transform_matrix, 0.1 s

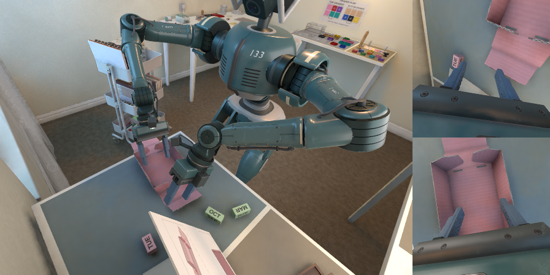R 485 -13 823, 18 51 -84, 98 -15 12, 73. L 538 172 855, 49 -4 -87, -87 7 -49, 58. Base. Camera 736 425 1375, -56 -49 -67, -72 69 9
right matrix: 0.065 0.982 0.176 0.485 0.844 -0.148 0.515 -0.013 0.532 0.115 -0.839 0.823; gripper: 0.073
left matrix: -0.084 -0.866 0.493 0.538 -0.996 0.072 -0.044 0.172 0.003 -0.495 -0.869 0.855; gripper: 0.058
base: 0.000 0.000 0.000

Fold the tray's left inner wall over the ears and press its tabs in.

right matrix: 0.130 0.989 0.069 0.479 0.874 -0.148 0.462 -0.040 0.467 0.000 -0.884 0.850; gripper: 0.102
left matrix: -0.085 -0.866 0.492 0.542 -0.996 0.073 -0.044 0.197 0.002 -0.494 -0.869 0.847
